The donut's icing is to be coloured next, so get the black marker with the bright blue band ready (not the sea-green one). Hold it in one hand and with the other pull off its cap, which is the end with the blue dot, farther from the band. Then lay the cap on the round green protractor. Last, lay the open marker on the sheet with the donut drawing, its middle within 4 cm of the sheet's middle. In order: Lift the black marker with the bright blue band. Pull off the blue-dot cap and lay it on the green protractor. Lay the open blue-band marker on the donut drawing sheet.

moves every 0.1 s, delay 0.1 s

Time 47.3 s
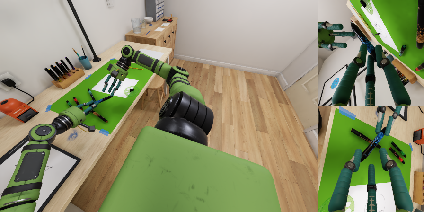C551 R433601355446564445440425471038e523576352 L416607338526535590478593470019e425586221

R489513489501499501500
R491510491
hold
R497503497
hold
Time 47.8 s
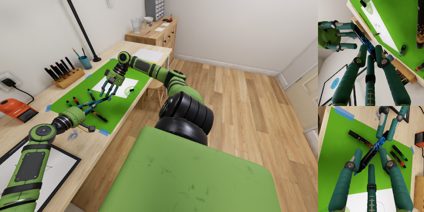C551 R428606351446564445441425469038e521579351 L416607338526535590478593470019e425586221

hold
R500500500
R500500500500500500462
hold
hold
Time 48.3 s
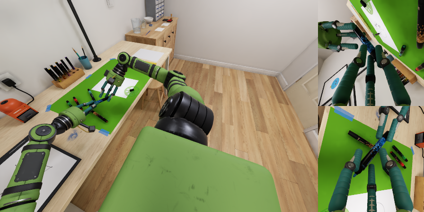C551 R428606351446564445441425469024e521580351 L416607338526535590478593470019e425586221

hold
hold
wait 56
L500500500500500500533
hold
hold
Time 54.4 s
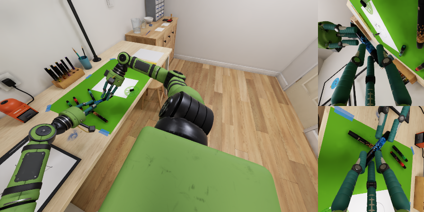C551 R428606351446564445441425469019e521580351 L416607338526535590478593470034e425586221

hold
hold
L498497493
L495493481500500500540
R500501508500503500500 L491487469500500500540
R498504520502508500500 L488481460500500500540
